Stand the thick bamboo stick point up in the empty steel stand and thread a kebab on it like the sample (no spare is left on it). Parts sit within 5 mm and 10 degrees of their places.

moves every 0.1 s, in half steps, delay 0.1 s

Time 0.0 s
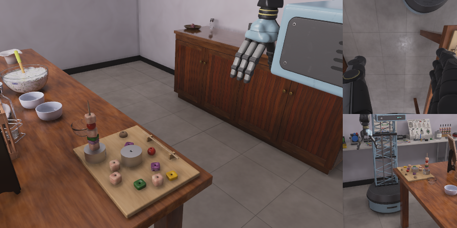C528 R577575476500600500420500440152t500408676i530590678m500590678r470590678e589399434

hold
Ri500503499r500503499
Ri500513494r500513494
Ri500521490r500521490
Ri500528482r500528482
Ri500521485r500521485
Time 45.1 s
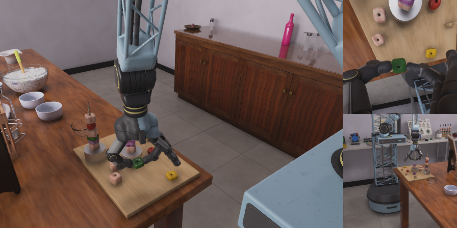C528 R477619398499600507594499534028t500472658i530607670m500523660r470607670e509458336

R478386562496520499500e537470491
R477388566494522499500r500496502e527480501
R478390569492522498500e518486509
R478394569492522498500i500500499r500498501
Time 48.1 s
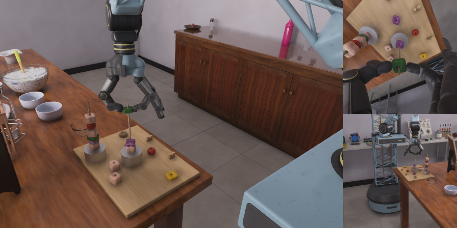C528 R467597429502599484600498505028t500472658i530600674m500523660r470600674e508460354

R502542500461502500500
R502544500461500500500
R502544500459500500500
R502548499461502498500e475572582
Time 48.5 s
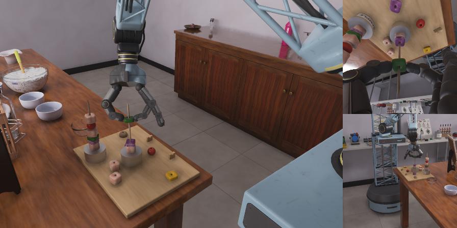C528 R468605428503591459600499505028t500472658i530600674m500523660r470600674e502470371

R500554498473502499500e476566560
R501560496485500500500t500503499i500500499m500496499e480552538
R501556496
R502546499t500502499i500502499m500497500r500502499
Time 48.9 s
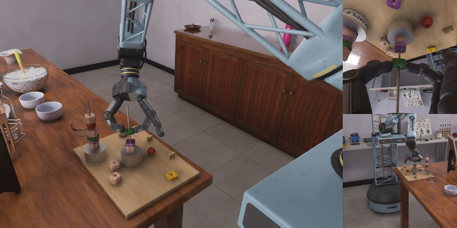C528 R468616428503583444600499505026t500473657i530600674m500522659r470600674e498483384

R500534500i500506497m500498500r500506497
R500524500i500507496r500507496
Rt500502500i500506496m500497499r500507496
Ri500505497r500505497
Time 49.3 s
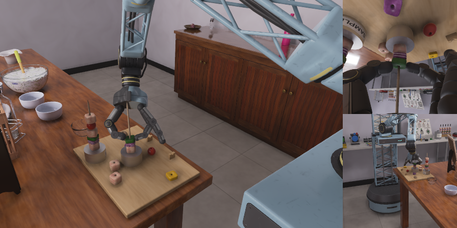C528 R468622428503583444600499505026t500473656i530605671m500522660r470605671e496487386

hold
Rm500496499
R500502498m500497499
Rt500501500i500499500m500499500r500499500
R500504498t500499500m500501500
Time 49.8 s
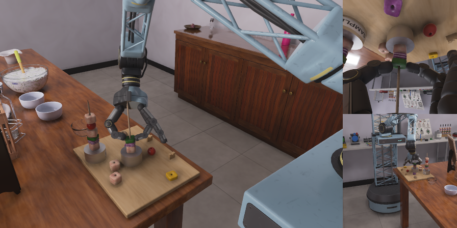C528 R468622428503583444600500504025t500474657i530609668m500522660r470609669e496487386

R502504500
R501502502t500498500m500501500
Rt500498500m500501499
R501498504t500496500m500503499
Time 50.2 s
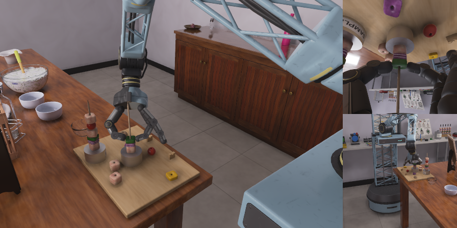C528 R468623428503583444600499504029t500472656i530608669m500524661r470607669e496487386

R499496512t500492500i500506497m500508499r500506497
R498492524t500491502i500509494m500509500r500509494
R497486545504496499500t500494501i500511492r500511493
R496480563510494501500t500498501i500510492r500511492
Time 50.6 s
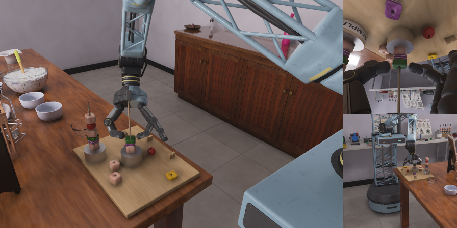C528 R467622430503583444600499505041t500466657i530613666m500530660r470612666e496488388

R496472571516490502500i500508494m500501500r500508493
R497470569520488503500i500505496r500505496
R497476553516488502500i500502498e498496491
R495486534510492501500
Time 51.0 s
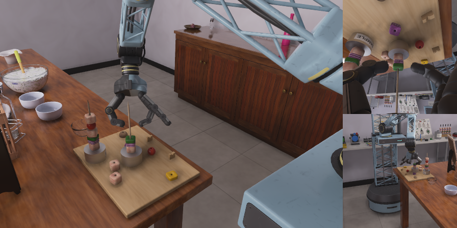C528 R467617444506588453599499511046t500464657i530624657m500534660r470623659e497488390

R498496516i500503497
Ri500503497
R502500500502500500500i500503497
Ri500503497
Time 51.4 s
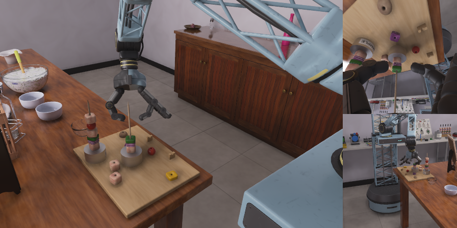C528 R466615449507590457599499514046t500464658i530621660m500534660r470624657e497488389

Ri500503497
Ri500503497
hold
Rt500498503i500503497m500502502
Rt500486513i500503497m500514512
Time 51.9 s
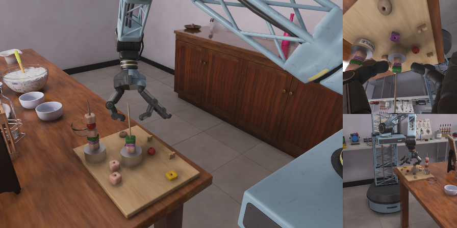C528 R466615449507590458599499514046t500464658i530618663m500534660r470624657e497488389

Rt500466520i500506494m500535519
Rt500450516i500507493m500544516
Rt500460509m500538508
Rm500522501
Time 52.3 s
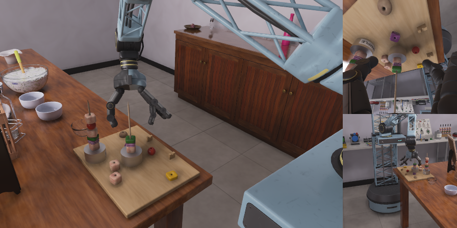C528 R466615449507590458599499514121t500427678i530618663m500572679r470624657e497488389

Rt500487497m500513498
hold
Rm500504499
Rt500501499m500497500
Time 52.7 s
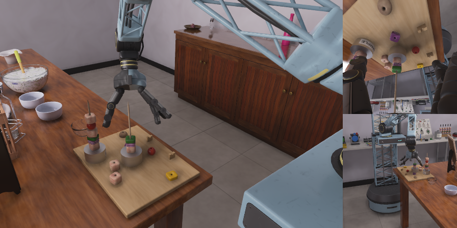C528 R466615449507590458599499514152t500409677i530619662m500589678r470624657e497488389

R500498498t500505499m500492500
R501496494502500500500t500509500m500489500
R502496492t500510500m500489500
R502494490504498501500t500511500m500490500
